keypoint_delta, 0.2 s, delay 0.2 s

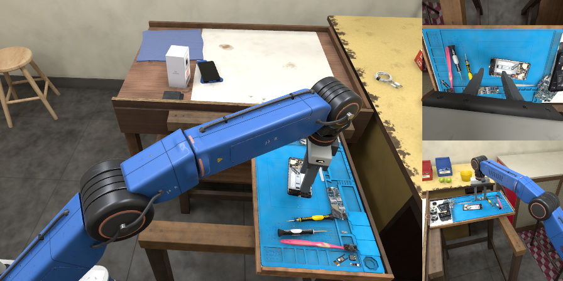R 267 673 506, 1 100 0, 21 0 98, 52. Camera 1470, 0 72 70, 100 0 0

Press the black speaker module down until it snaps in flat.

R499470500497499482504499517
